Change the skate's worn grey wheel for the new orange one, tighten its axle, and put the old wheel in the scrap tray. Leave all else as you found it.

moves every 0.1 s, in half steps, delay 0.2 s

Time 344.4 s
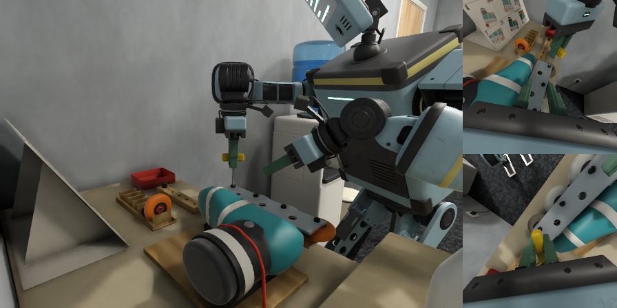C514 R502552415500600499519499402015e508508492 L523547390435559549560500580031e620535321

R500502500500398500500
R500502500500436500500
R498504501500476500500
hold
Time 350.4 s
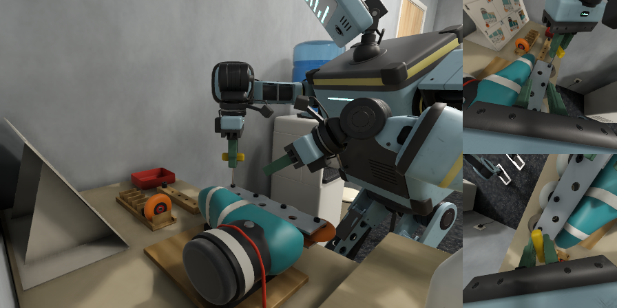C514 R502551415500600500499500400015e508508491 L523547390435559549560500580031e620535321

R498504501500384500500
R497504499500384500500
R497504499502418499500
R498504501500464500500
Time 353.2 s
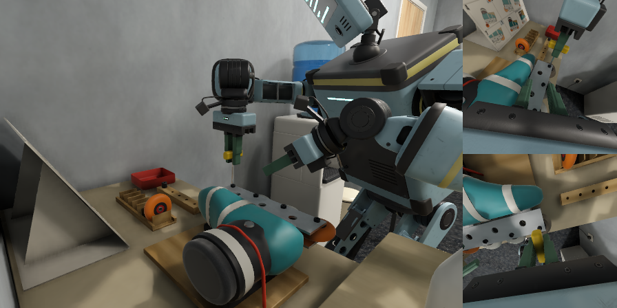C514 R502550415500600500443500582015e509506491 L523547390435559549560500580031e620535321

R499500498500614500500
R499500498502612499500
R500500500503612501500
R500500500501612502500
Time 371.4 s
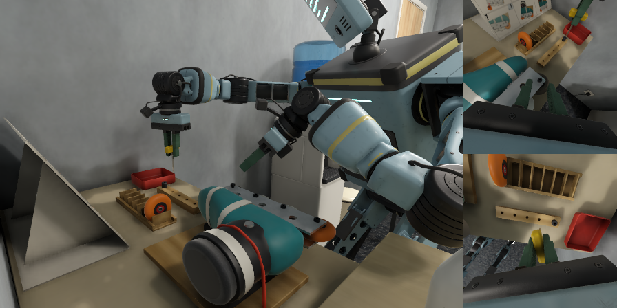C514 R455555451500600500409500541015e505507509 L510553412434572521531500595031e583544341

R478520517500526500500
R489510509500514500500
hold
hold
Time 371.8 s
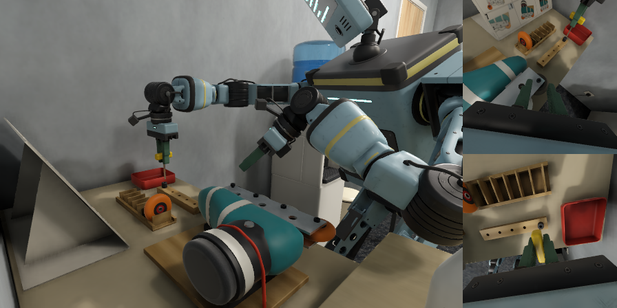C514 R446563458500600500432500573015e505510506 L509553413434572520529500596031e583544342

hold
R500502500 L490512503
R502506499 L481526507
R502512499 L471538510
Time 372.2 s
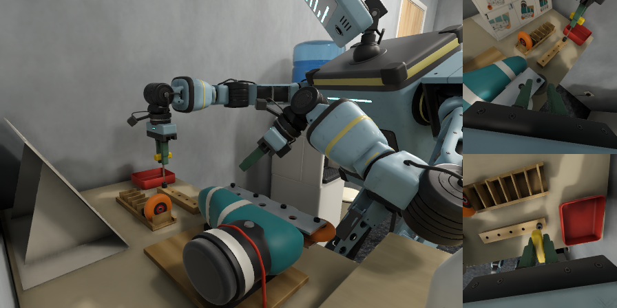C514 R445563458500600500433500575015e505511506 L509553413434572520529500596031e583544342

R500512500 L468544512
R500512500 L474540511
R500512500 L482532506
R502508499 L492522502
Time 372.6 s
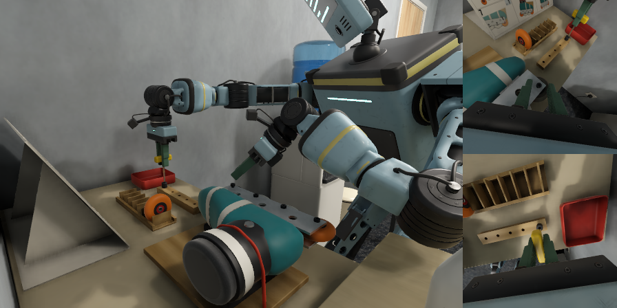C514 R445565458500600500433500574015e505512506 L504560415434572520529500596031e582547345

R500506500500500500500 L496514500
L498506501
hold
hold
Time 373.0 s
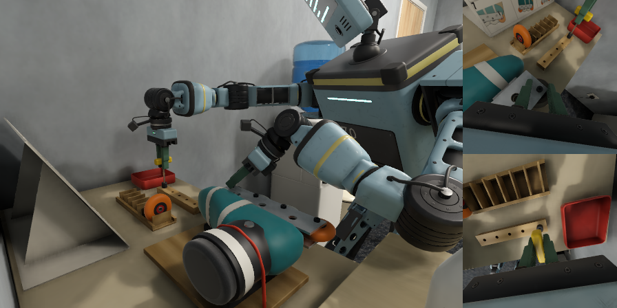C514 R445567458500600500433500574015e505513506 L501566416434572520529500596031e582550347

L500500500500500500469
hold
hold
hold
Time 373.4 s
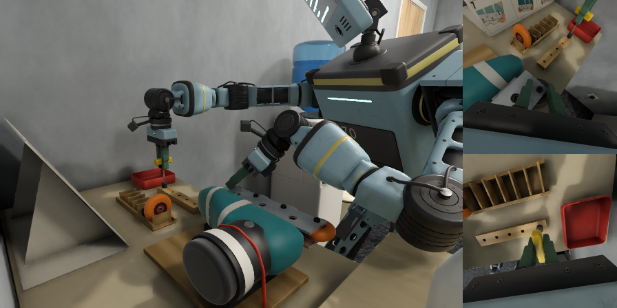C514 R445567458500600500433500574015e505513506 L501566416434572520529500596022e582550347

hold
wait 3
R501518502
R501536502
R501538502
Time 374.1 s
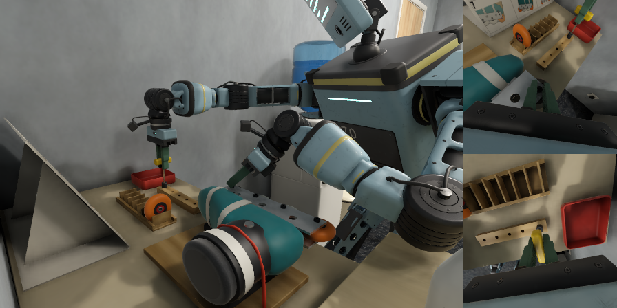C514 R445567458500600500433500574015e505513506 L501566416434572520529500596012e582550347

R500526500500500500525
R500514500
hold
hold
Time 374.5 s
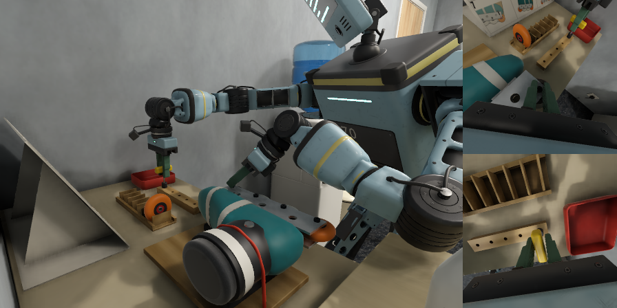C514 R445574458500600499433500574029e505516506 L501566416434572520529500596012e582550347

R502496499
R500486500 L500500500500494500500e496496500
R500470500 L501496497500486500500
R503448498499500498500 L501488497500486500500
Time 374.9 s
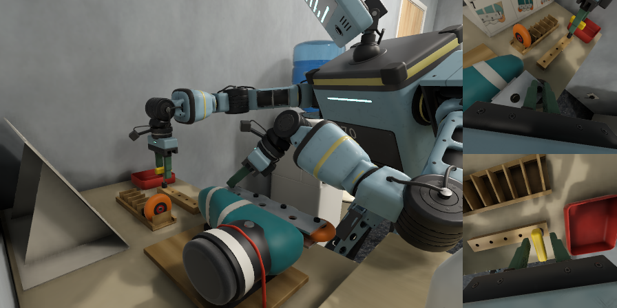C514 R446574458500600500433500574040e505516506 L501566416434572520529500596012e582550347

R510434494494502497500 L500478500500492500500
R530442485483504494500 L500468500500502500500
R554462478468506488503 L501464502500512500500
R576480468455510482500e502522596 L501470502500512500500
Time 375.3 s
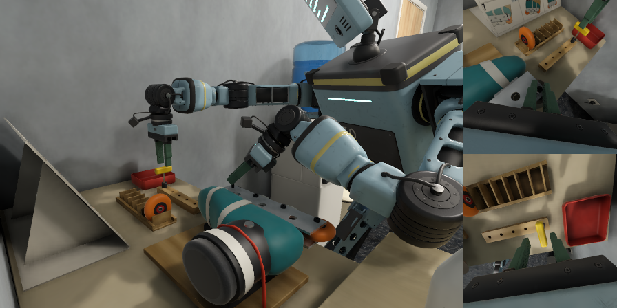C514 R447562457501600496434504575040e505511508 L501563416432572515522500598012e580549348

R592492459446512478500e511540602 L501474502500510500500
R600496454440512477500 L503478498
R601494455439512478500 L506478494
R600494456440512477500 L516486488
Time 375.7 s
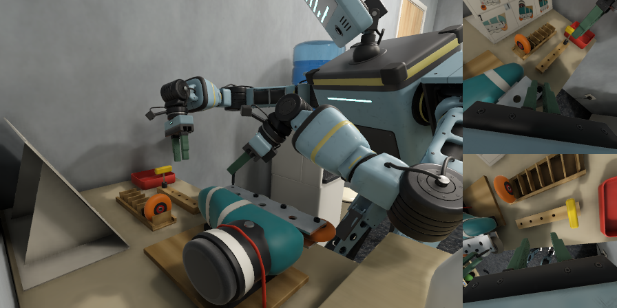C514 R464558449512592462442538572043e505515527 L501556416434572520529500596012e579545346

R596494458439510475500 L525492483
R582502462442508471500 L530496480
R563514466444506468500 L528496481
R540530473448502463500 L516498488
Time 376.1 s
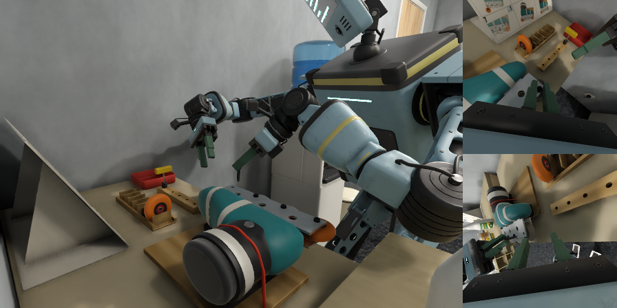C514 R485557440522564426457574551043e512529545 L505553413434572520529500596012e581544344

R522544478454498460500
R512548481456496461500
R511546482458496464500
R508534486468498472500
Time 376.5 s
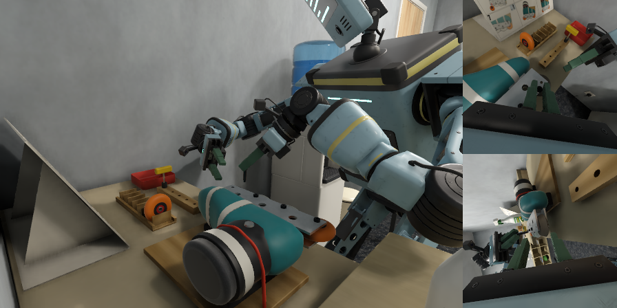C514 R493564435534526410481596521043e520548547 L508553411434572520529500596012e584544341

R504522491480498481500
R501510497490498490500
hold
R500500500
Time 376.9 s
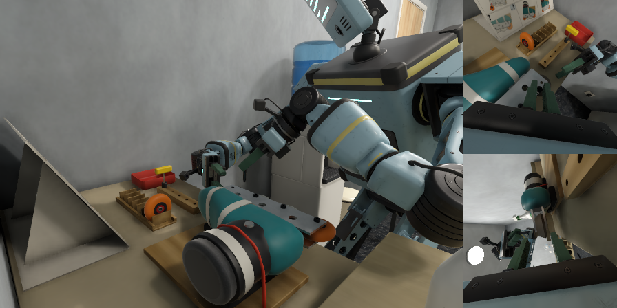C514 R494570433539500408500600500043e526561539 L508553411434572520529500596012e584544341

hold
R501500497501500502490
R505500485
R510500473500500500492
R516500460500502500500
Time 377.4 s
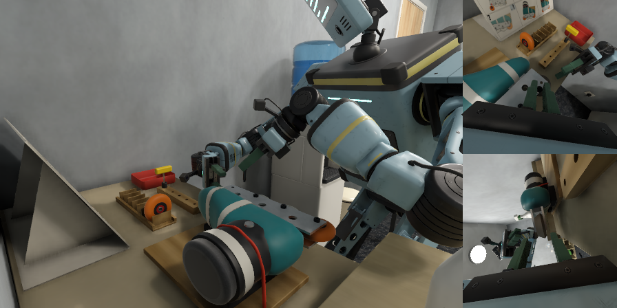C514 R495570433539500408500600500038e527562538 L508553411434572520529500596012e584544341

R520500454501502502500
R516502460
R509500472
R506500483
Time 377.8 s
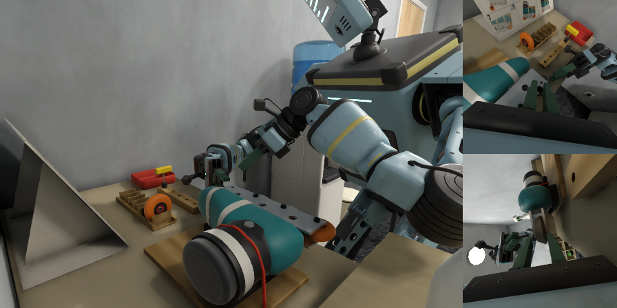C514 R498570425538500408499600500030e526563534 L508553411434572520529500596012e584544341

R505500488
hold
hold
R500500500502500499470
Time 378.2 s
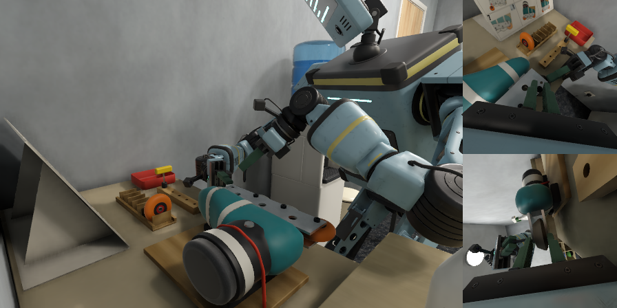C514 R500571420538500408499600500030e526564531 L508553411434572520529500596012e584544341

hold
hold
hold
hold
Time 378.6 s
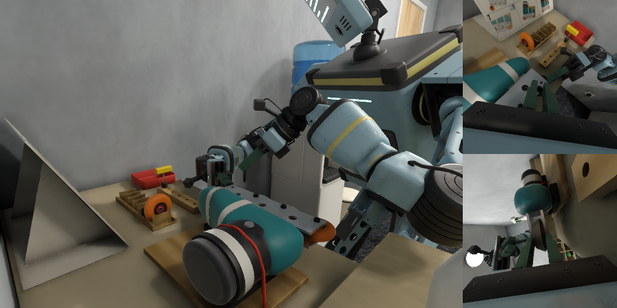C514 R500571420538501408500600501024e526564531 L508553411434572520529500596012e584544341

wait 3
R502496499
hold
hold
R499496503
R498496508
R491496524
R485496541
R477496557
R477494560501500502500 L501500502
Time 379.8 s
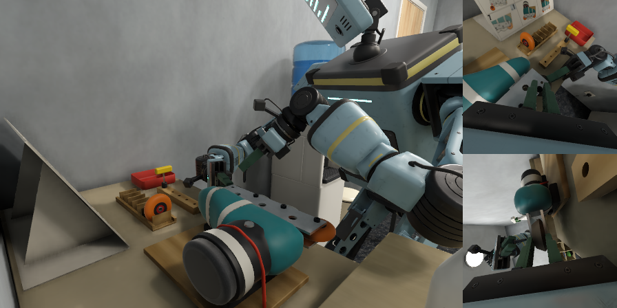C514 R500571420538501408499600501024e526563532 L508553411434572520529500596012e584544341

R479484551508502509500
R485478539519502517500
R489466525532504528500
R489456518540506537500
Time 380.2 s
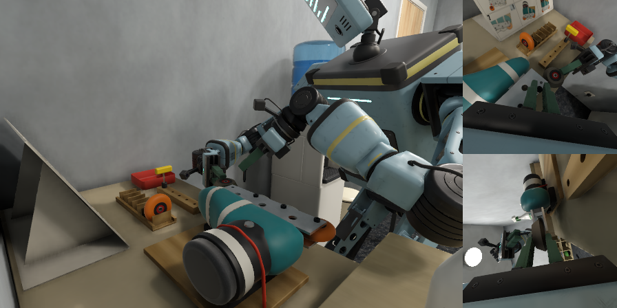C514 R495570432538503407498600503024e526560541 L508553411434572520529500596012e584544341

R485452518543508538500
R475454524539514531500
R453458539529528518500
R436464553517542506500
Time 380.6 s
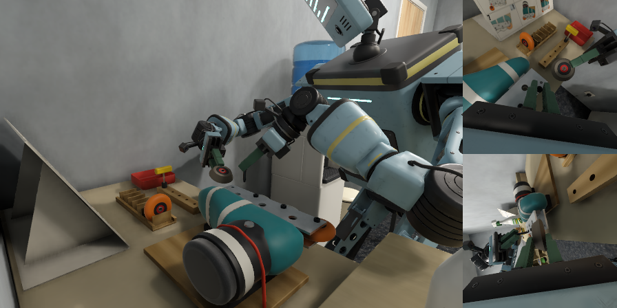C514 R492561437530534411476593527024e519543550 L508553411434572520529500596012e584544341

R422468566507550496500
R414472571500556493500e521460552
R410476573499558491500e520458546
R413476573499560491500e519466537
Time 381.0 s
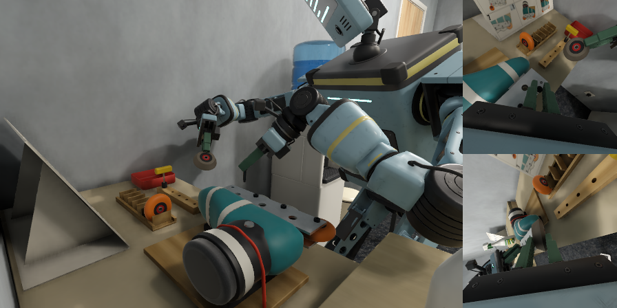C514 R478552448500553415479583552024e519531560 L508553411434572520529500596012e584544341

R418486570499560491500e516476528
R421498564498558489500
R426514556500558488500
R434528550501560490500
